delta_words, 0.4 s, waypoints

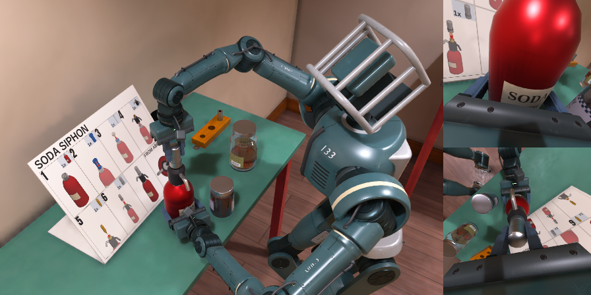R -132 800 873, 0 100 0, -82 0 -58, 32. L -137 1035 883, -48 17 86, 87 0 49, 93. Base. Camera 1914, 0 66 75, 100 0 0

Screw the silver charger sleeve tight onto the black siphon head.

R up 1 cw 49 close 12 L right 0 ccw 1 close 17 B499500500
